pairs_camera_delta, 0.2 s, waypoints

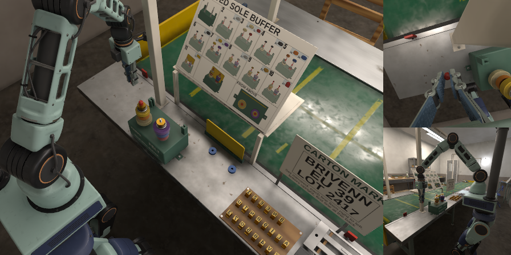R -223 -184 1216, 0 56 83, 71 59 -39, 14. Base. Camera 1060, 0 -57 -82

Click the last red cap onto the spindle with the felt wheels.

position x=+30 y=+24 z=-38 rotation rx=-0.5 ry=+0.0 rz=+0.0 grip=-7 | base forward=+0 left=+0 turn_left=+0.0
